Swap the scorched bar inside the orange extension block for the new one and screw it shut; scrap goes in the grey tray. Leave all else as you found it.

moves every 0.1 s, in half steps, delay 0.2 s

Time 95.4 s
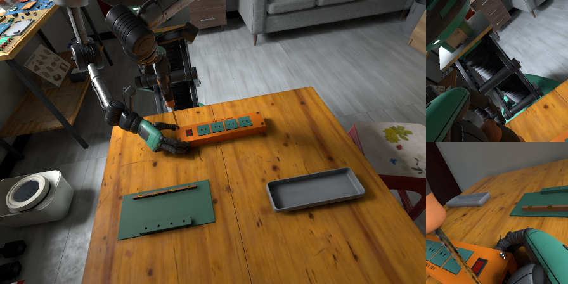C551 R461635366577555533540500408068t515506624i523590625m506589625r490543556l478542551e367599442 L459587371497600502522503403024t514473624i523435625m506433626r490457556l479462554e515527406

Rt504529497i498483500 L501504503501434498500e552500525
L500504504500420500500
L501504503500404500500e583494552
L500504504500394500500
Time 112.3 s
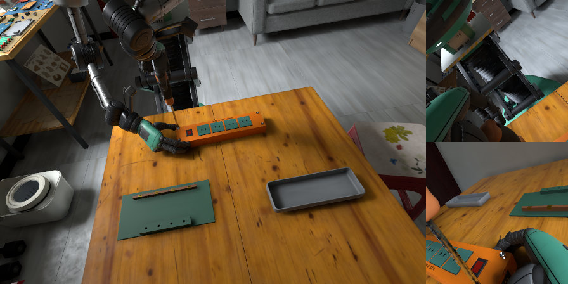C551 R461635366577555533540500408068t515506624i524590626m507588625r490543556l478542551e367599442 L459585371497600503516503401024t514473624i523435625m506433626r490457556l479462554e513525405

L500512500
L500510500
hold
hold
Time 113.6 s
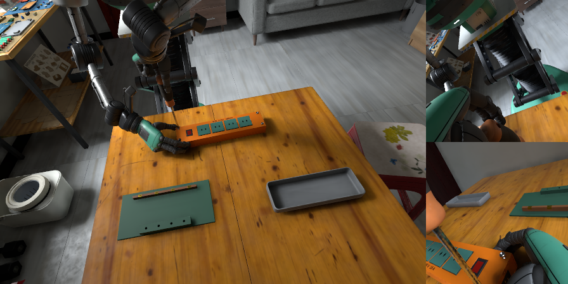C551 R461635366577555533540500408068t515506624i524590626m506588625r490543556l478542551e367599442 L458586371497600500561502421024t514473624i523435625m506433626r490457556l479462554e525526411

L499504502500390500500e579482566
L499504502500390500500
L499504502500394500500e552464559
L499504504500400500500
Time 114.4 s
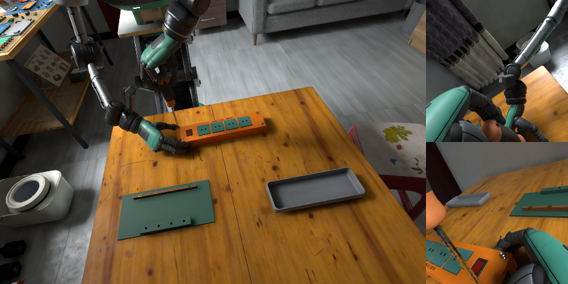C551 R461635366577555533540500408068t515506624i524590626m506588625r490543556l478542551e368598442 L458586371498600497591503542024t514473624i523435625m506433626r490457556l479462554e543510430

L499506504501438498500e494492498
L497506501501434498500e509538493
Re498500499 L501506498501428498500e508556486
L501506498500418500500
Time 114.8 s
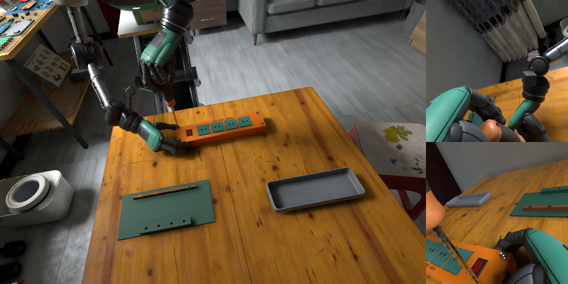C551 R461635366577555533540500408068t515506624i524590626m506588625r490543556l478542551e367599442 L457586372500600497565502576024t514473624i523435625m506433626r490457556l479462554e542508430

L499506497499402497500
L497506497499392497500e435510431
L497506497499388497500e414502425
L501506498501388498500
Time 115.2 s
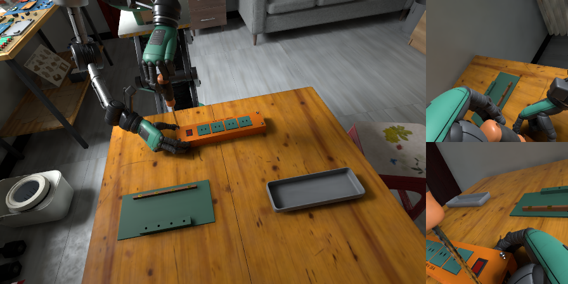C551 R461635366577555533540500408068t515506624i524590626m506588625r490543556l478542551e367599442 L457586371502600497516503599024t514473624i523435625m506433626r490457556l479462554e536513421

L501506498501388498500e398502436
L501508498501388496500
L501506498501388496500e408508455
L502506501501388496500e409486468
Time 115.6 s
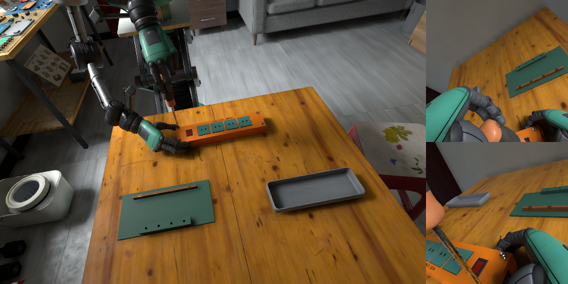C551 R461635366577555533540500408068t515506624i523590626m506588625r490543556l478542551e368599442 L457586370502600498442503582024t514473624i523435625m506433626r490457556l479462554e518514409

L504506500501388496500e419488476
L502506501501396498500e438498484
L502506501501408498500e450494491
L502506501501426498500e461490495
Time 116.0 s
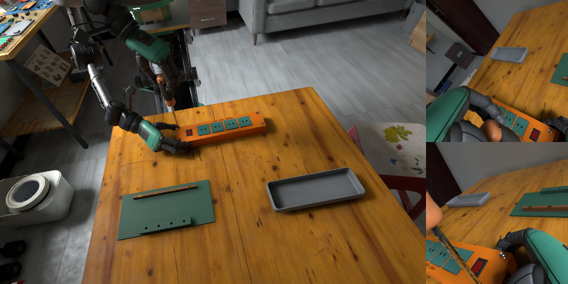C551 R461635366577555533540500408068t515506624i524590626m506588625r490543556l478542551e367599442 L458586370503600502400503510024t514473624i523435625m506433626r490457556l479462554e503513404

L503506499501444498500e464482499
L502500501500466500500e473474502
L502490501
L500488500500506500500
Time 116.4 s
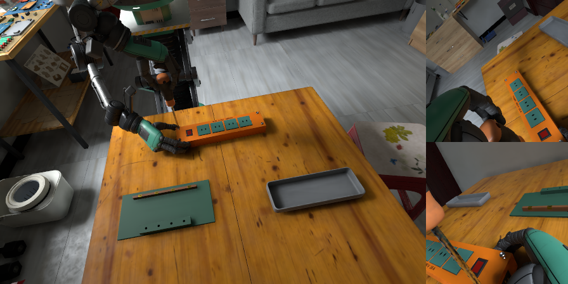C551 R461635366577555533540500408068t515506624i524590626m506588625r490543556l478542551e367599442 L458586370503600503404503471024t514473624i523435625m506433626r490457556l479462554e496508404

L500490500500520500500
L497496501500542500500
L497498501500564500500
L499498502500586500500e524466516
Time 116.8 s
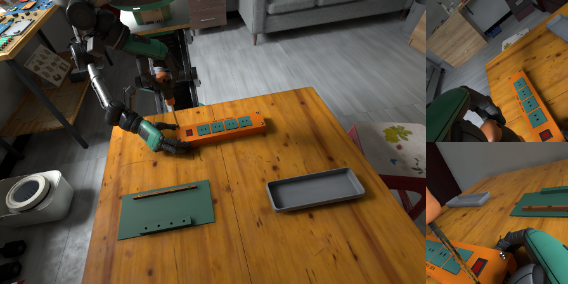C551 R461635366577555533540500408068t515506624i524590626m506588625r490543556l478542551e367599442 L458585370503600503402503482024t514473624i523435625m506433626r490457556l479462554e497506405

L499498502500602500500
L499498504502612501500e564478523
L498500506501616503500
L499498504499616502500
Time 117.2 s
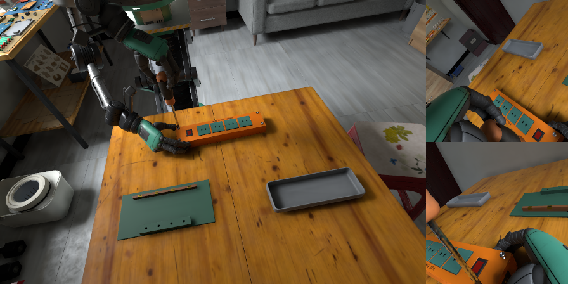C551 R461635366577555533540500408068t515506624i524590626m506588625r490543556l478542551e367599442 L457585370504600501413503549024t514473624i523435625m506433626r490457556l479462554e504500408

L499498504499616502500
L499498504499616502500e596494555
L500500504499616502500
L502498505499614502500e590506566
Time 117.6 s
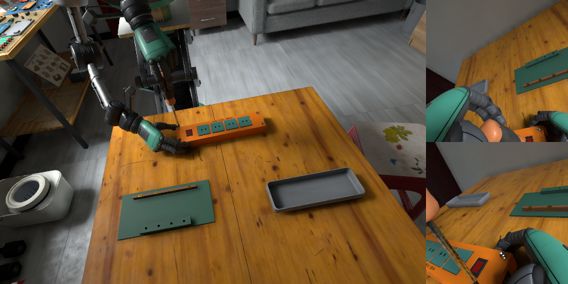C551 R461635366577555533540500408068t515506624i524590626m506588625r490543556l478542551e367599442 L457585370504600499466503594024t514473624i523435625m506433626r490457556l479462554e523498417

L505500504501610503500e570500562
L504498501500596504500
L503498499500574504500e517486528
L501496498500556504500
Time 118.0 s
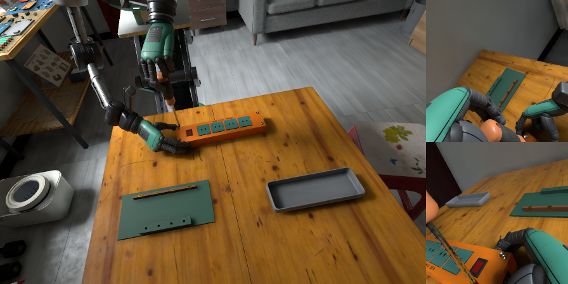C551 R461635366577555533540500408068t515506624i524590626m506588625r490543556l478542551e367599442 L457585372502600497544502590024t514473624i523435625m506433626r490457556l479462554e536498428

L503498499499548502500
L503498499499546502500e514518503
L501498498500552500500e539568500
L503500499500558500500e550608498
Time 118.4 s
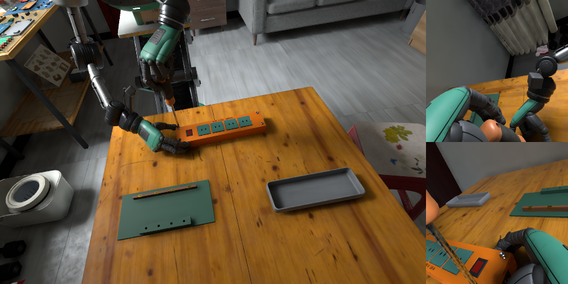C551 R461635366577555533540500408068t515506624i524590626m506588625r490543556l478542551e367599442 L457585372500600496576502565024t514473624i523435625m506433626r490457556l479462554e537496430

L504500500499564502500e536610495
L504500501501570503500e518602488
Ri498483499m500484497 L502498501502586501500
L503500499500604500500
